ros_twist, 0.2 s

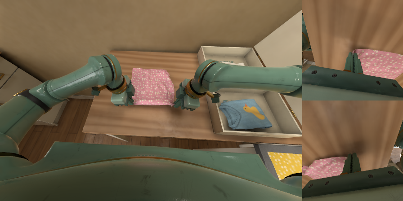R 365 -103 35, 0 26 -97, -100 0 0, 3. L 366 109 37, 0 -17 -98, 100 1 0, 3. Base. Head 3 64. Camera 168 4 460, 44 3 -90, 6 -100 0

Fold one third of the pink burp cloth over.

right_twist: {linear: {x: -0.092, y: 0.000, z: -0.022}, angular: {x: -0.02, y: 0.17, z: 0.03}}
right_gripper: {position: 0.000}
left_twist: {linear: {x: -0.092, y: -0.001, z: -0.022}, angular: {x: 0.01, y: 0.13, z: -0.02}}
left_gripper: {position: 0.005}
cmd_vel: {linear: {x: 0.000, y: 0.000}, angular: {z: 0.00}}
head: {pan: 0.00, tilt: 0.00}
